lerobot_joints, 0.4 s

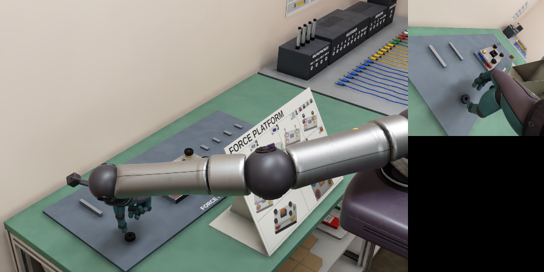R joints -59 92 -69 35 36 82 103, 602 348 70, 0 0 -100, 35 -94 0, 39, tips 16 20 124, 24 74 126, 6 74 125, -10 40 66, -21 39 59. Torso joints 781. Base. Camera -165 1018 951, 53 -66 -53, -78 -62 1
{"j1.pos": -59.2, "j2.pos": 92.1, "j3.pos": -68.7, "j4.pos": 35.4, "j5.pos": 36.2, "j6.pos": 81.8, "j7.pos": 102.7, "grip.pos": 40, "thumb_x.pos": 15.6, "thumb_y.pos": 20.2, "thumb_z.pos": 124.2, "index_x.pos": 23.6, "index_y.pos": 74.0, "index_z.pos": 125.6, "middle_x.pos": 6.1, "middle_y.pos": 73.8, "middle_z.pos": 125.2, "ring_x.pos": -10.0, "ring_y.pos": 40.5, "ring_z.pos": 66.1, "little_x.pos": -21.1, "little_y.pos": 39.1, "little_z.pos": 59.3, "t1.pos": 780.9, "forward.pos": 0.0, "left.pos": 0.0, "turn_left.pos": 0.0}

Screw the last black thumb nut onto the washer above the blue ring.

{"j1.pos": -58.0, "j2.pos": 95.2, "j3.pos": -68.0, "j4.pos": 32.6, "j5.pos": 36.5, "j6.pos": 80.8, "j7.pos": 105.1, "grip.pos": 41, "thumb_x.pos": 15.5, "thumb_y.pos": 20.1, "thumb_z.pos": 124.2, "index_x.pos": 23.6, "index_y.pos": 73.9, "index_z.pos": 125.6, "middle_x.pos": 6.2, "middle_y.pos": 74.4, "middle_z.pos": 125.1, "ring_x.pos": -10.2, "ring_y.pos": 40.7, "ring_z.pos": 65.3, "little_x.pos": -20.7, "little_y.pos": 39.1, "little_z.pos": 59.4, "t1.pos": 780.5, "forward.pos": 0.1, "left.pos": -0.1, "turn_left.pos": 0.0}
